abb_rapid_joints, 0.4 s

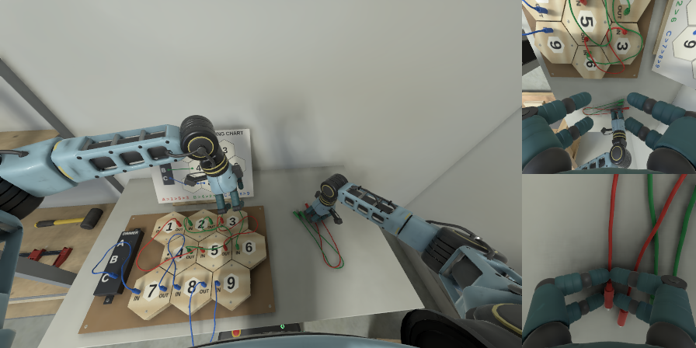R joints 35 45 -56 84 55 -75 -76, 472 -281 -8, 2 0 -100, -30 95 0, 0, tips 18 -7 108, 19 8 109, -19 12 109, -19 -14 109. L joints 94 36 -92 111 -84 76 75, 416 39 254, 0 -22 -98, 100 1 0, 40, tips 19 28 113, 19 -28 113, -19 -28 113, -19 28 112. Torso joints 773. Base. Head -5 48. Camera 131 -7 671, 67 -6 -74, -9 -100 0
T_ROB_R: MoveAbsJ [35.1,45.3,-56.5,83.9,54.7,-75.4,-75.7], vmax, fine, tool0;
T_ROB_R: g_MoveTo 0.0;
T_ROB_R: Set_thumb [17.9,-6.6,108.3];
T_ROB_R: Set_index [18.6,8.4,108.7];
T_ROB_R: Set_middle [-18.6,12.4,109.2];
T_ROB_R: Set_ring [-18.6,-13.6,109.2];
T_ROB_L: MoveAbsJ [93.6,36.0,-92.4,111.0,-84.1,76.3,74.9], vmax, fine, tool0;
T_ROB_L: g_MoveTo 39.9;
T_ROB_L: Set_thumb [18.6,28.2,112.6];
T_ROB_L: Set_index [18.6,-27.9,112.5];
T_ROB_L: Set_middle [-18.6,-27.9,112.6];
T_ROB_L: Set_ring [-18.6,28.1,112.4];
Set_torso [772.8];
Set_base [0.0,0.0,0.0];
Set_head [-5.0,48.0];

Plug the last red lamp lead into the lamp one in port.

T_ROB_R: MoveAbsJ [32.9,48.2,-56.2,88.1,54.8,-75.0,-74.1], vmax, fine, tool0;
T_ROB_R: g_MoveTo 0.5;
T_ROB_R: Set_thumb [18.8,-3.7,107.2];
T_ROB_R: Set_index [18.6,3.5,106.5];
T_ROB_R: Set_middle [-18.6,7.7,106.7];
T_ROB_R: Set_ring [-18.6,-8.5,106.7];
T_ROB_L: MoveAbsJ [93.7,36.0,-92.4,111.2,-84.0,76.4,75.1], vmax, fine, tool0;
T_ROB_L: g_MoveTo 40.3;
T_ROB_L: Set_thumb [18.6,28.7,113.1];
T_ROB_L: Set_index [18.6,-28.2,112.6];
T_ROB_L: Set_middle [-18.6,-28.1,112.7];
T_ROB_L: Set_ring [-18.6,28.1,112.9];
Set_base [-0.2,0.0,0.0];
